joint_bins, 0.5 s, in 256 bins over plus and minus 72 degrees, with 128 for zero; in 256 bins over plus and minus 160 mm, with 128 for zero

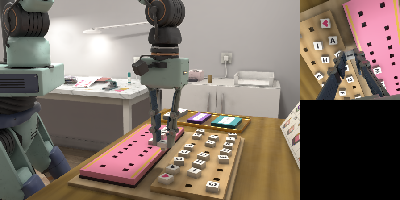R joints 39 43 0 96 -1 41 -100, 442 -328 85, 0 -1 -100, -88 47 0, 22. Torso joints 390. Base. Camera 385 -993 307, 4 98 -20, 100 -4 0

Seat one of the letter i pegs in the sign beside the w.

121 116 130 155 126 112 132 26 128 128 128 128
